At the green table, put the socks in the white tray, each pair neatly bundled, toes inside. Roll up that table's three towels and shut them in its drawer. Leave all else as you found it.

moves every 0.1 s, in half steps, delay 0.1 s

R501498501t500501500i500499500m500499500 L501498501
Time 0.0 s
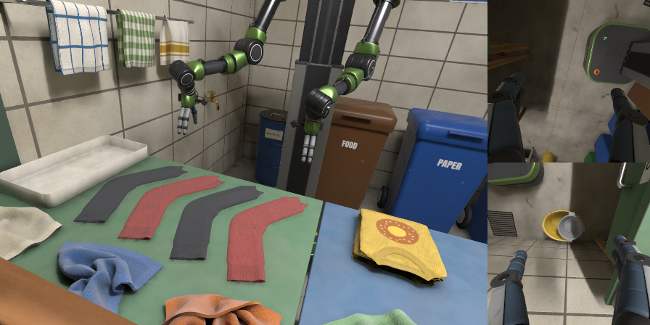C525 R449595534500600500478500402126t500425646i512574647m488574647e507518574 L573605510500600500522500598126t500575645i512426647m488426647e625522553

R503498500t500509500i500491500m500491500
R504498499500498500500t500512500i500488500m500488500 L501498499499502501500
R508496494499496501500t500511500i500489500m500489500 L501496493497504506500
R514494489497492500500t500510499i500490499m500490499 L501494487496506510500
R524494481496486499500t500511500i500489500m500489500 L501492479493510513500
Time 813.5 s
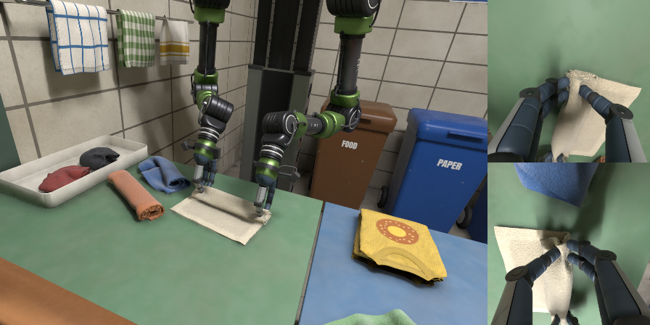C525 R477609436499600498537502593008t500479646i512505647m488504647e465559537 L521610412499600498463498407012t500524646i512494648m488495648e592559487

Rt500514495i500491495m500492495 Lt500491497i500506496m500507496
Rm500492496 Lt500486496i500509495m500510495
Rt500512496 L503502501502500499500t500486495
R498502501502500499500
R498500501504500498500 L504500503504500498500m500509496
R498498501507500496500 L502498504507500496500
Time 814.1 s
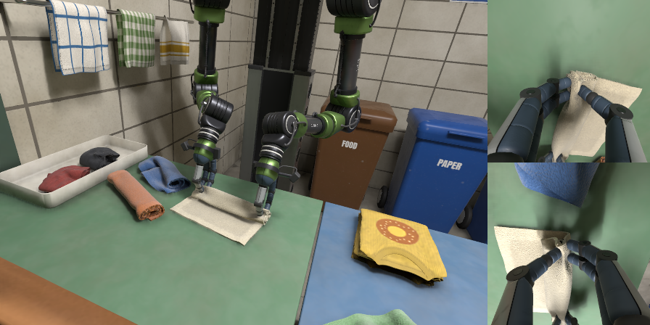C525 R477609436500600499537501593006t500481645i512505647m488504646e465559537 L521610412499600498463498407008t500521645i512495646m488497646e592559487

R499496503512500496500 L505496504512500496500
R498494501515500494500 L505494504517500494500
R498490501520500492500 L506490508520500492500
R497486499526500489500 L506488511526500489500
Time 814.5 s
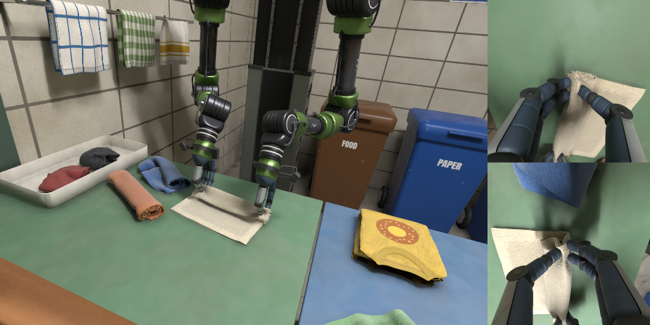C525 R477608436503600506537493593006t500481645i512505647m488505647e467560533 L522609413502600506463507407008t500521645i512495646m488497646e589560486

R498486501530500489500 L507486510529500487500
R499486498534500487500 L506486511534500487500i500509496
R499486498536500486500 L506486511537500485500t500489497
R498486496537500485500 L506486512539500484500
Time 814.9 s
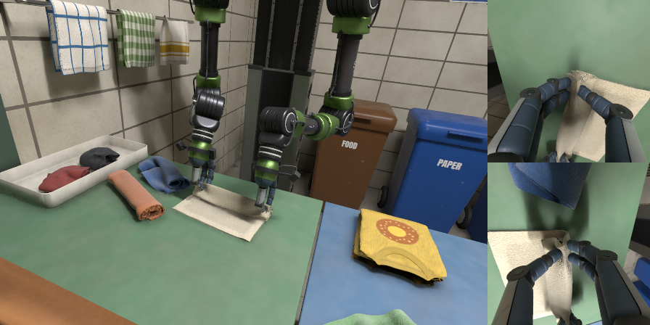C525 R477606436510597523536475590006t500482645i512505647m488505647e470562524 L523607415509597523464525410007t500520645i512495646m488496647e582562480

R498486496539500484500 L506486511539500484500
R498486496539500484500 L506486511539500484500
R499490498539500484500 L504490507539500484500
R497492499540500486500 L502492504539500484500
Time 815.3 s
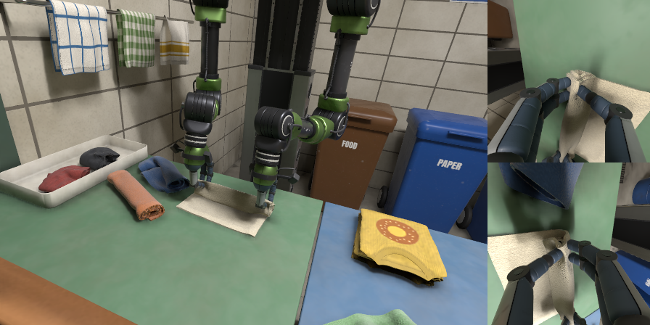C525 R477604436518588543532453582006t500483645i512505647m488506647e471562511 L524605417517588544467547418007t500520645i512495647m488496647e575562472

R496498497542500485500 L500496500541500483500
R497500495544500484500 L498500496543500482500
R496504493543500482500 L497504495544500482500
R496506493543500482500 L498506492543500482500
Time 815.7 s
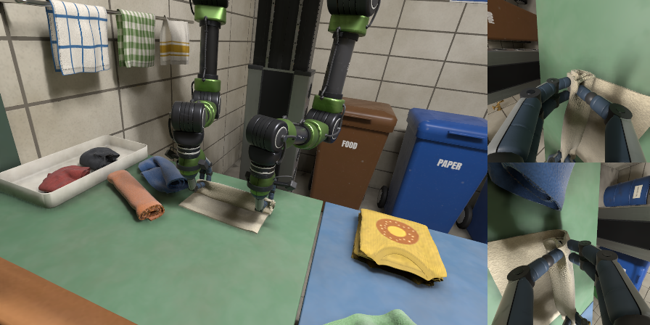C525 R477604436525574563527432568006t500483644i512505647m488506647e470561498 L524605417525574563473568432007t500519645i512495647m488496647e567562462

R496506493536500486500 L498506492536500486500
R495504491528500490500 L497504490528500490500
R494502489519500493500 L494504485519500493500
R494502483512500494500 L493502477512500494500
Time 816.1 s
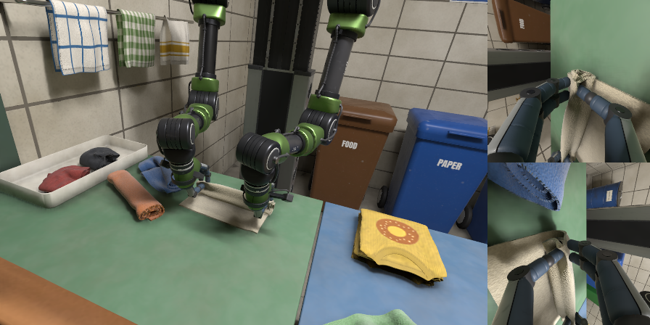C525 R476605434530559575522419555005t500484644i512506647m488507648e469560489 L523605415530559575478581445006t500519645i512495647m488496647e561560454

R492502480507500496500 L490500472507500496500
R491502478 L487500466
R490500476 L487502466
R491500478 L487502466
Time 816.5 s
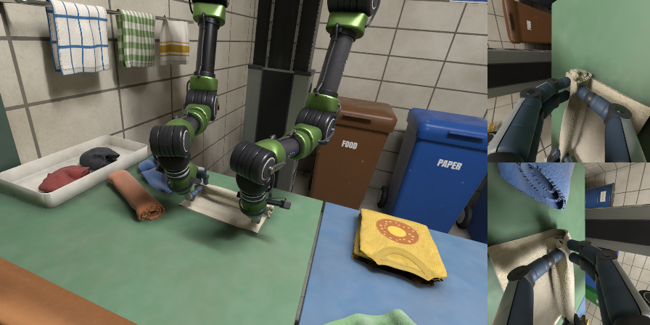C525 R475605431531556577520417552005t500484644i512506647m488506648e468558483 L521605410531556577479583448006t500519645i512495647m488496647e557558448

R491500478496500502500 L488502468496500502500
R491502478495500503500 L488500468493500504500
R489504479488500506500 L489502470487500505500
R490506480480500508500 L490504472480500508500
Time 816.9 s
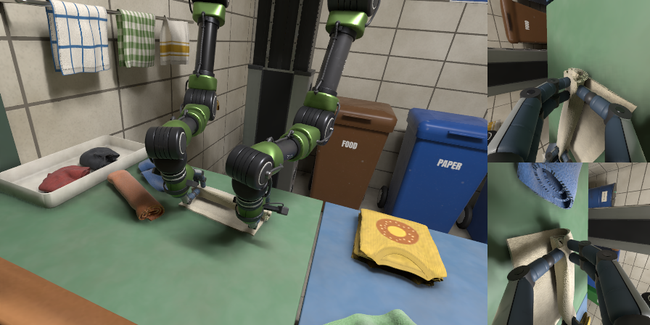C525 R473606427530559575521419554005t500483644i512505647m488506648e468557480 L519606405530559575478581446006t500519645i512495647m488496647e555557444

R492506484472500512500 L491508478473500509500
R495506487470500511500 L494508483470500511500
R496506493472500512500 L496506488472500510500
R497506495476500510500 L498506492474500511500
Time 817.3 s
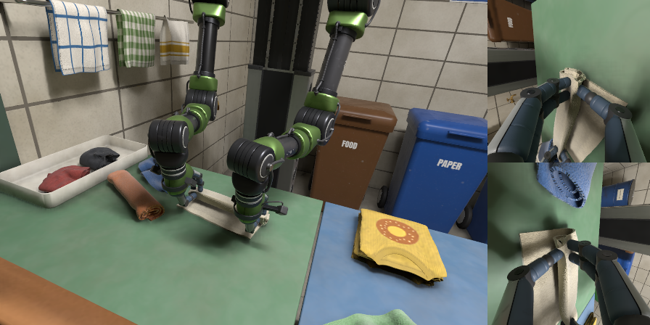C525 R472607424526571565526430566005t500483645i512505647m488506647e469559485 L517608401526571566474571434006t500520645i512496646m488497647e557558447

R499506498480500508500 L500504496480500508500
R499504498485500506500 L499504498485500506500
R500502500488500504500 L500502500490500503500
hold
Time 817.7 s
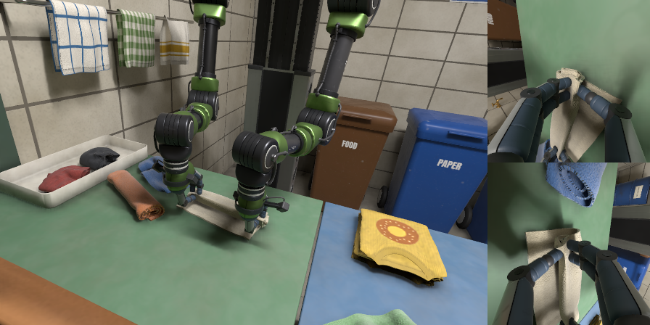C525 R472608423523578558529437572006t500483645i512505646m488506647e469560489 L517608400523578558471563428006t500520645i512496646m488497646e559559451

L501502502496500502500
hold
hold
hold
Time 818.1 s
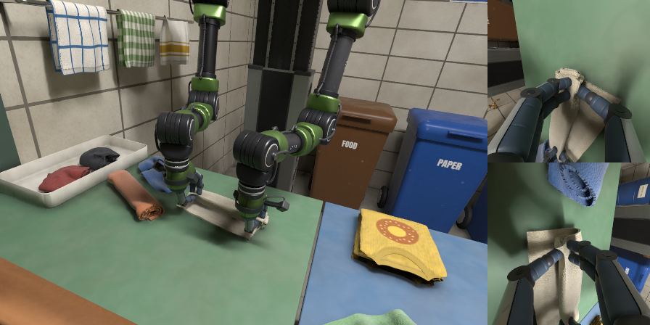C525 R472608423523579557529438573006t500483645i512505646m488506647e469560490 L517609400523579557470562427006t500520645i512496646m488497646e560559451

R499500503
hold
Li500508497
R500502500495500503500t500507498i500497498m500496497 L500500500494498501500t500492497i500503498m500503498
R499504498489500506500t500502499i500506499m500505499 L499502498488498504500t500496499i500493500m500493500
R499506494478500509500t500499500i500512500m500511499 L497502495477500507500t500499500i500487500m500486500
R497506490469500514500t500498500i500512500m500511500 L495502491468500512500i500487500m500487500
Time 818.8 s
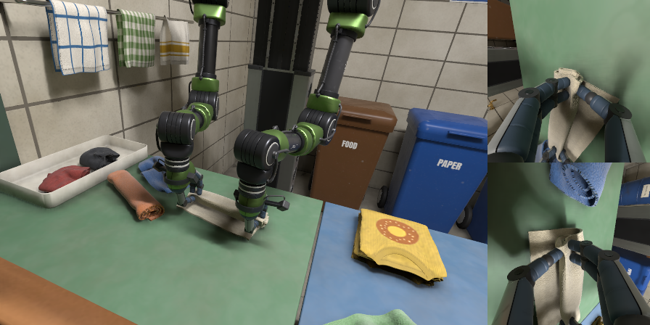C525 R471609422521582553530443576011t500482645i512510646m488511646e470560492 L517609399521582553470557424012t500519645i512490646m488490646e561560453

R495504487463500515500i500510500m500510500 L494502488463500515500i500489500m500489500
R494502483459500517500i500508500m500507500 L494500483459500517500i500492500m500492500
R492498480456500516500i500504500m500505500 L492498480457500518500
R491494478457500518500 L491494478457500518500m500499500
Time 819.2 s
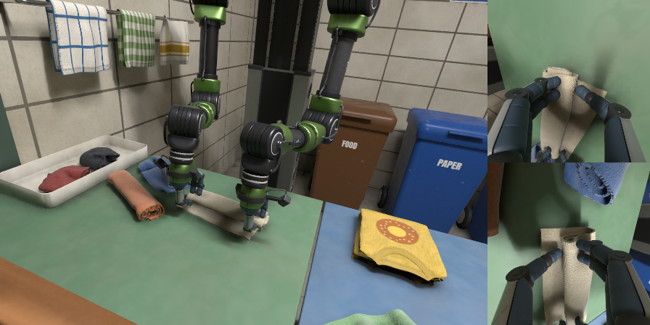C525 R470610419514593534534463586024t500481645i512521646m488522646e471562501 L515609396514593534466537414024t500519645i512478646m488478647e566562461

R493486481459500517500i500499500m500500501 L493486481459500517500t500496499i500505500m500506499
R495478487464500514500m500498500 L495478487463500515500t500500501i500502500m500503500
R499470494472500510500i500497500m500497500 L497468495472500510500t500501500i500501500m500501500
R501464502480500508500i500497501m500496500 L501464502481500507500t500496499i500502499m500503499
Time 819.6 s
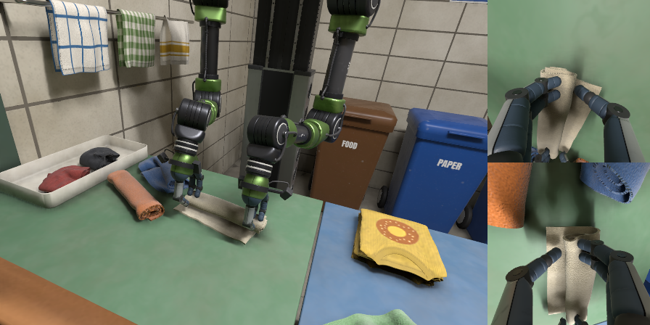C525 R469607416506599514536485592023t500480645i512520646m488522647e471562509 L514607393506599514463515408021t500518645i512480646m488480646e571562468

R502466508487500505500 L501466506487500505500t500501500i500502500m500502500
R506472511490500503500i500499500 L504472512489500506500
R507480514490500503500 L506480515491500505500i500501501
R510486520491500505500 L507486523491500505500
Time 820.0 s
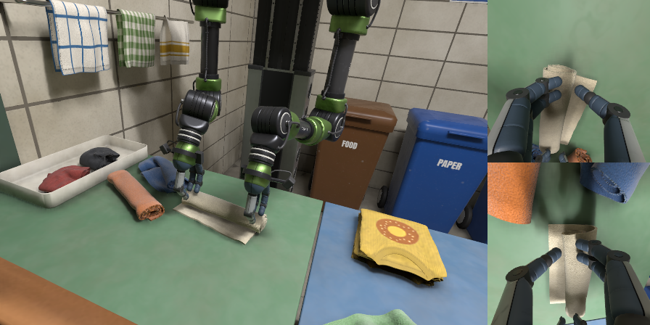C525 R469602417503600507537492593021t500480645i512518647m488519647e471562513 L514602394503600507463508407020t500519645i512482646m488482646e574562471

R515490528491500505500 L508490529490500503500
R517494534491500505500 L509494536490500503500
R522496538488500504500 L510496542490500503500
R523496540490500503500 L510496546491500505500
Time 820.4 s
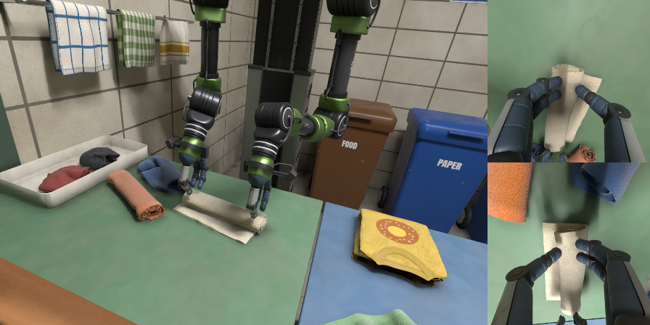C525 R472601421501600502537498593021t500480645i512518647m488519647e470562521 L516601399501600502463502407020t500519645i512482647m488482646e579562477

R521498536492500502500 L510498542493500504500
R517498529495500503500 L508498532495500503500
R509500518496500502500 L504498521
R506500511 L501500511498500501500
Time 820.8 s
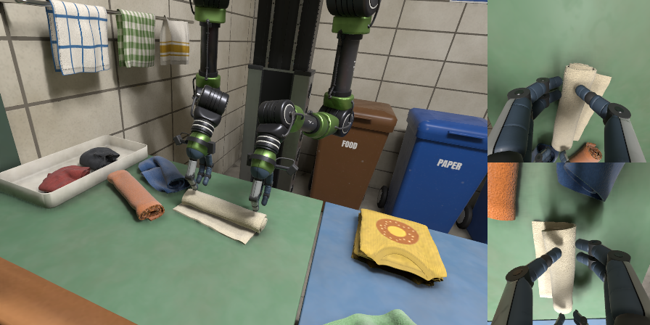C525 R475601426499600498537502593021t500480645i512518647m488519647e468561527 L517601405499600498463498407020t500519645i512482647m488482646e584561481

hold
L501500502
hold
hold
R501504502491500505500t500493501i500507500m500507500 L500506500490500503500t500508500i500492500m500492500
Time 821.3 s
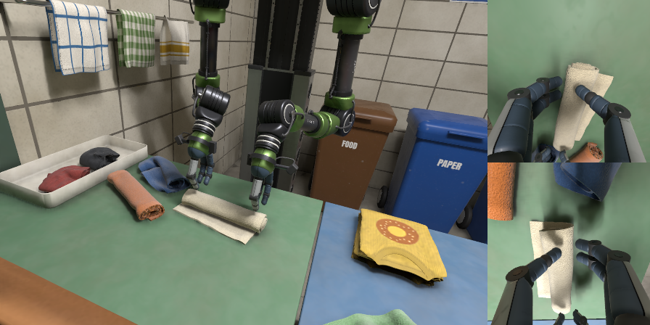C525 R475601426499600498537502593021t500480645i512518647m488519647e468561528 L517601405499600498463498407020t500519645i512482647m488482646e585561482

R501510502483500506500 L499514498483500506500
R502522504478500509500t500494500 L499526498478500509500
R502530504477500507500i500503500 L500534500478500509500
R502538504480500508500 L500542500480500508500m500499500
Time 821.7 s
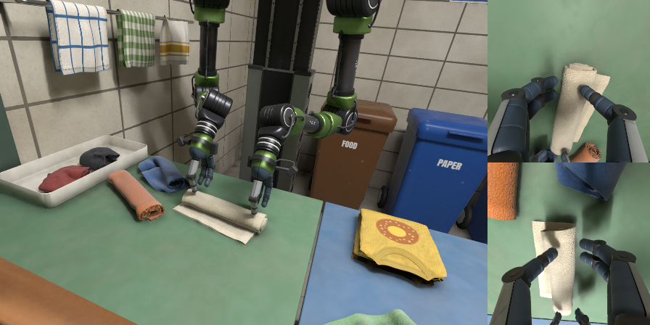C525 R475604426495599488537513592034t500474645i512525647m488525647e466560533 L517604404495599488464487408035t500527645i512475647m488474646e589560485

R501542502485500506500 L500544500485500506500
R501540502 L500540500
R500534500495500503500 L500532500495500503500
R501522502 L501520502
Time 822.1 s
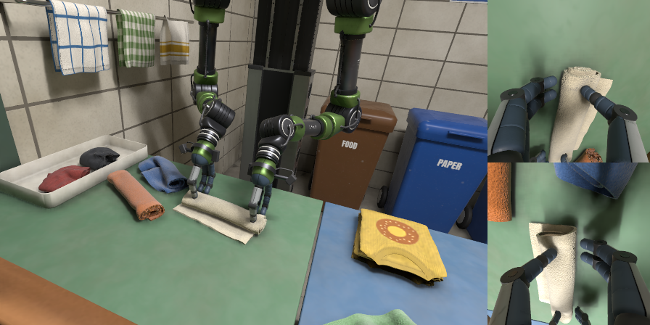C525 R475610426493598481536520591035t500474645i512525647m488525647e465559536 L516610404493598481464480409035t500526645i512474647m488474646e592559487

hold
Rt500499501
Rt500499501 L501506502
hold
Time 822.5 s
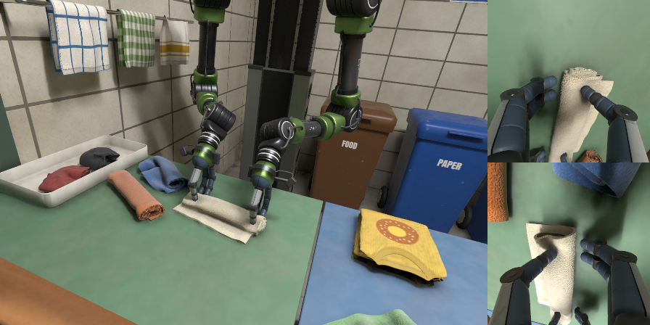C525 R475611426492598480536522591035t500473645i512526647m488525647e464559536 L516611404492598480464478409035t500527645i512474647m488474646e593559487

R498504501
R497504499502500499500t500505500i500495500m500494500 L500504500t500496501i500505500m500505500
R496502497504500498500 L498502496504500498500
R495500496i500495500m500494500 L497500495t500496500i500505500
R495500496505500497500t500505500i500495500m500494500 L499500494505500497500t500495500i500505500m500505500
R498498496505500497500t500505500i500495500m500494500 L500500496507500496500t500495500i500505500m500505500
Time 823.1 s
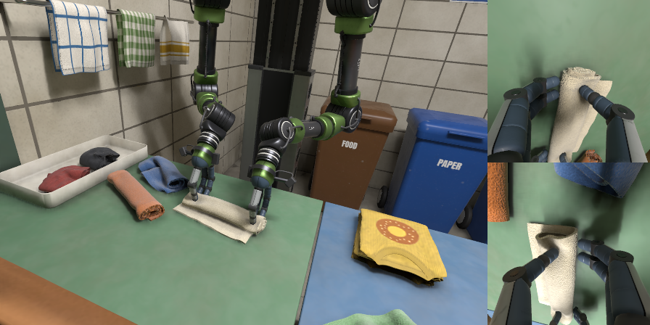C525 R475610425493598481536521591026t500477645i512521647m488520647e465559536 L516611403492598481464479409028t500524645i512479647m488479646e592559487

R498498496508500498500i500495500m500494500 L498500496507500496500t500495500i500505500m500505500
R498498496510500497500t500501500i500495500m500494500 L499500498509500495500t500495500i500506500m500505500
R498498496512500496500i500495500m500493499 L499500498512500496500t500500499i500506500m500505500
R496498497515500494500i500494500m500493499 L499500498515500494500i500506500m500506500
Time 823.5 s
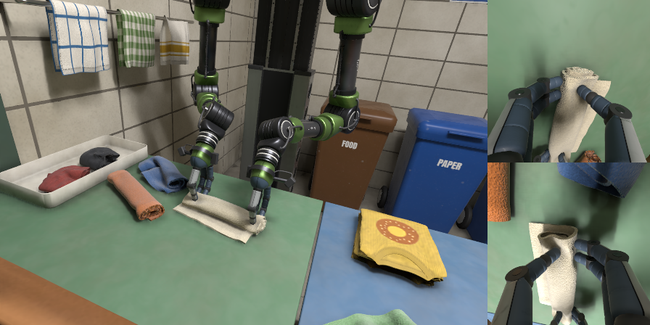C525 R474610425494599484536517592019t500479646i512516647m488514647e466560533 L516610402494598484464483408021t500521646i512484647m488482647e589560485

R496498497517500494500i500494500m500493499 L498498496517500494500i500507499m500506499
R496498497519500493500i500494500m500494500 L500498496519500493500i500507499m500507499
R498498496519500493500i500493499m500493499 L500498496519500493500t500501500i500507499m500507499
R499498498515500494500i500493499m500493499 L499500498517502494500i500507499
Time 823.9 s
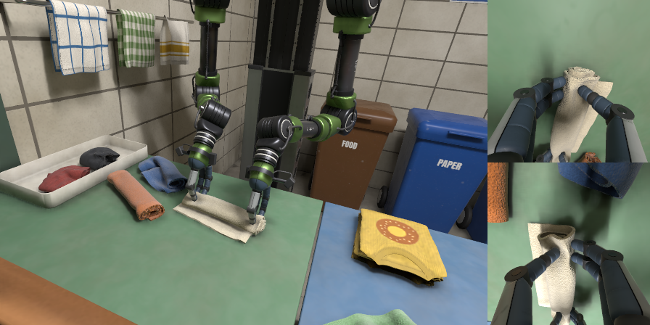C525 R474609424497600492537508593015t500478646i512511648m488510648e468561529 L516610402497600492463492407018t500523645i512488647m488487647e585561482

Rt500501500i500493499m500492499 L500500500i500507499m500506499
Rt500501500i500493499m500492499 L500500500505500497500t500501500i500507499m500506499
R501502502504500498500i500492499 Li500507499m500506499
Rt500504499i500496498m500494497 Li500507499m500506499
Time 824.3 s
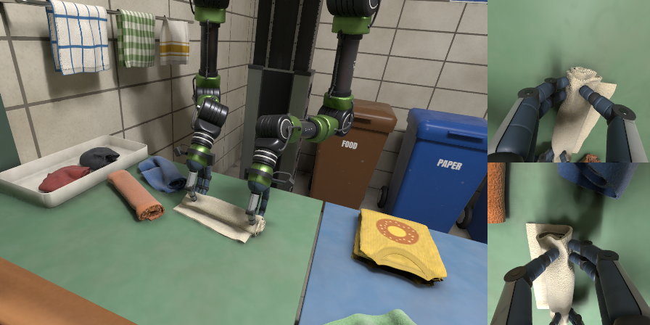C525 R474609424499600497537503593013t500476646i512507648m488506649e468561527 L516609402499600498463498407017t500526645i512493648m488491647e583561481

Rt500509497i500493496m500491495 Lt500501500i500507499m500506499
Rt500514496i500490495m500489494 Lm500506499
Rt500514495i500490495m500488494 Lm500506499
Rt500514496m500489495 Li500504498m500502499
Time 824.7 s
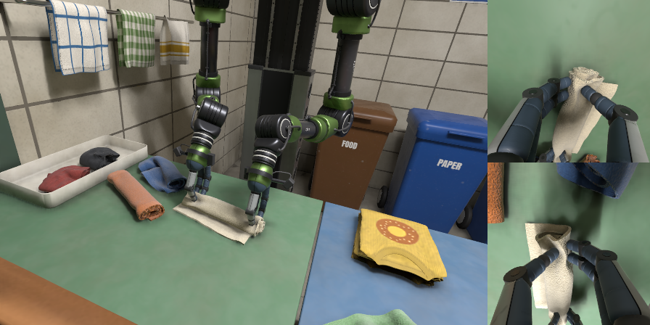C525 R474609424500600498537502593010t500477646i512505647m488504647e469561527 L516609402499600498463498407016t500528645i512496648m488494647e583561481

Lt500495499i500506497m500504498
R499502503 Lt500490498i500509496m500507497
L503502501502500499500t500488497i500511495m500509496
R499500503504500500500 L503502501504500498500
R499498503508500498500 L504500503507500496500
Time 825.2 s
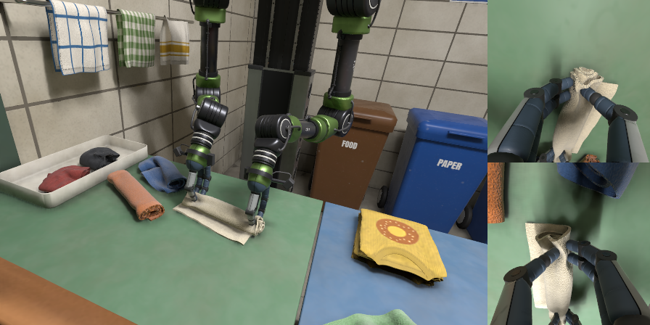C525 R474609424500600498537502593009t500478645i512504647m488504647e469561527 L516609402499600498463498407011t500526645i512499647m488497646e583561480

R499496503512500496500 L505498504511500494500
R497494504515500494500 L506494508515500494500t500490498
R498492505520500492500 L506490511520500492500
R498488505527500491500 L507488514526500489500
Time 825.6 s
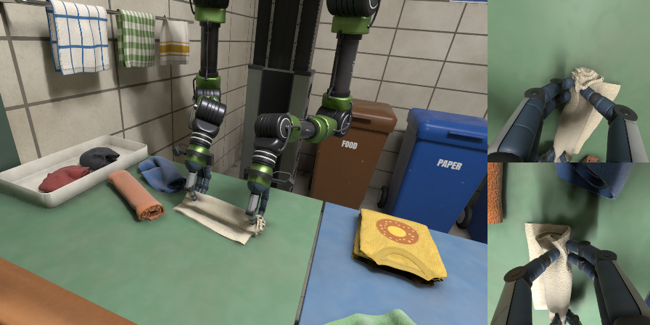C525 R474608424502600505537495593009t500478645i512504647m488504647e469562523 L516609403502600505463505407010t500525645i512499647m488497646e581562479

R501486506530500489500 L508486516532500488500
R502486508534500487500 L510486520536500486500
R504486512537500485500 L512486523537500485500m500507497
R505486513539500484500 L513486529537500485500
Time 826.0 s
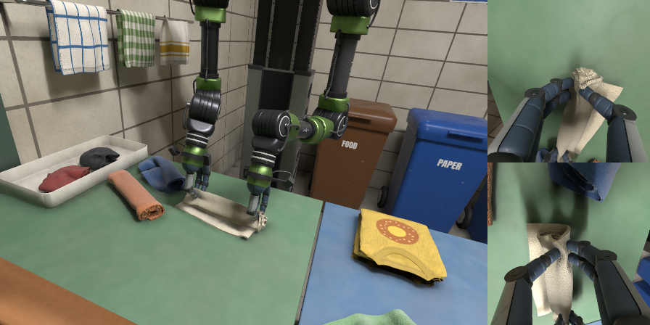C525 R474606426509597523536476590009t500479645i512505647m488505648e471562514 L518607406509597523464525410009t500524645i512499647m488497646e576562473

R505488513539500484500 L514488531539500484500
R505490513539500484500 L513490529539500484500t500491498
R503492510539500484500 L509492522541500483500
R500496504542500485500 L505496513541500483500
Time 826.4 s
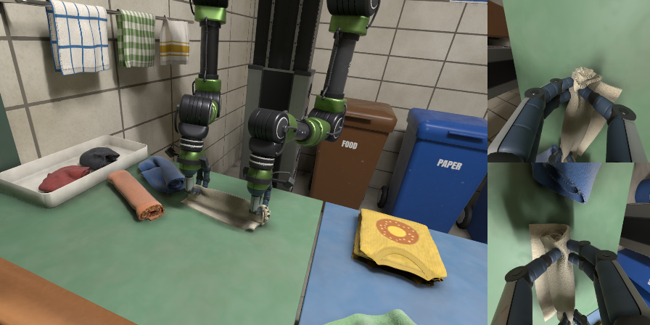C525 R475604428518589543532454583008t500480645i512505647m488505648e471562504 L520605411517589543467546418009t500524645i512499647m488497646e570562467

R498500501544500484500 L503500505543500482500m500508496
R498502496545500483500 L501504502544500482500
R498504496543500482500 L500504500544500482500
R497504495541500483500 L500504500541500483500i500510495
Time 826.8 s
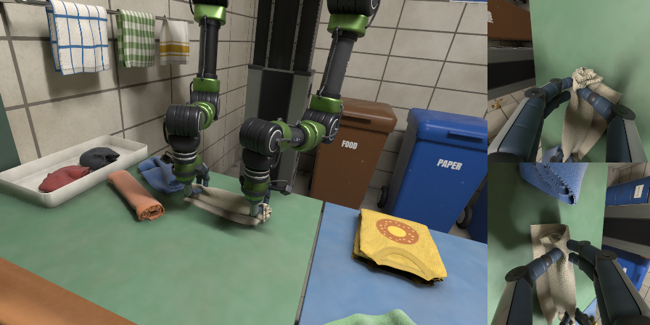C525 R475604428525574563527432568007t500480645i512505647m488505648e470560491 L520605412525574563473568432008t500523644i512499647m488497646e563561457

R497504495536500486500 L499504498536500486500
R496502493528500490500t500510497 L500504496527500491500
R494502489519500493500 L496502488520500492500t500492498
R491502482513500495500 L493502477513500495500
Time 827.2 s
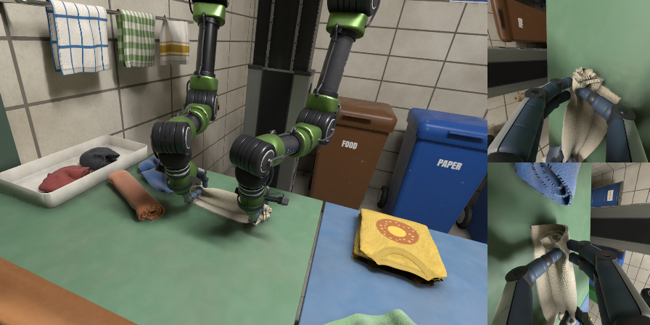C525 R475605427530560575522420555007t500481645i512505647m488505648e469558482 L520605411529560575478580444008t500522644i512498647m488497646e558559450

R488502477 L488502468509500495500
R488502472 L486502464
R489502474 L486502464
R489502474498500501500 L487502466496500502500
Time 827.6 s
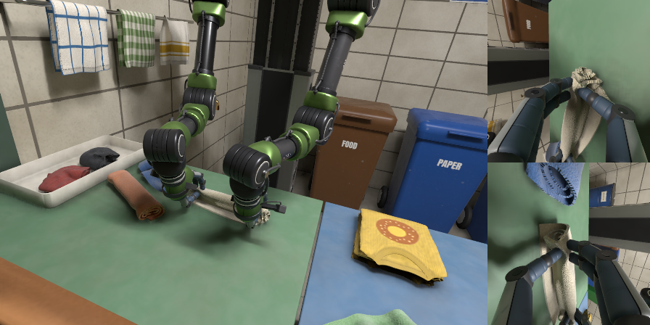C525 R473605423530557577521418553007t500481645i512505647m488505648e468555476 L518606406531556577479583448007t500522644i512499647m488497646e554556443

R490502476493500504500 L488504468491500505500
R491504478485500506500 L489504470485500506500
R493506481478500509500 L490506472477500507500
R495506487472500510500 L493508477472500510500
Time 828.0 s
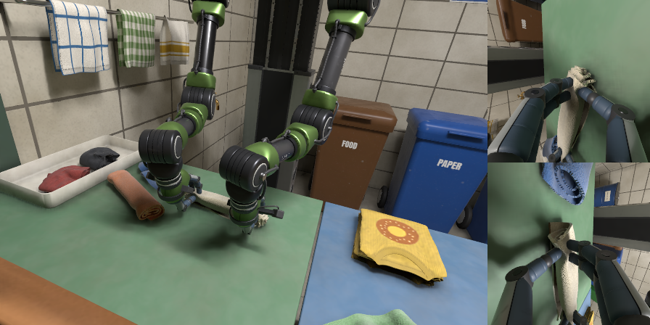C525 R471606419529562573523422558007t500480645i512505647m488504648e467555475 L515606400529562573477579443007t500523644i512499647m488497646e553555441

R495506491470500511500 L494508485468500512500
R497506495472500512500 L498508492472500512500m500508497
R498506496476500510500 L498506496476500510500
R499504498481500507500 L499504498481500507500
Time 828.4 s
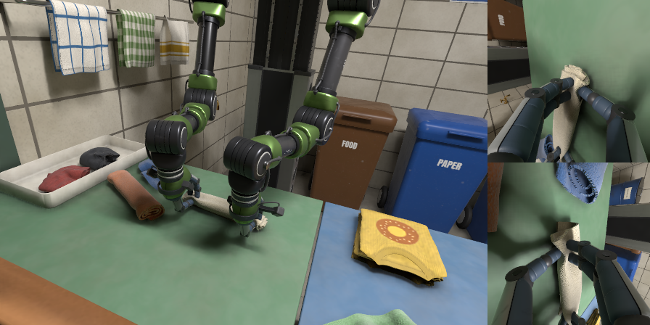C525 R471607417525574562527433569007t500480645i512504646m488504647e468557481 L515608398525574562472567431007t500523645i512500647m488498646e556557446

R499504498487500505500 L500504500487500505500
R500502500491500505500 L500504500490500503500
R499502503
hold
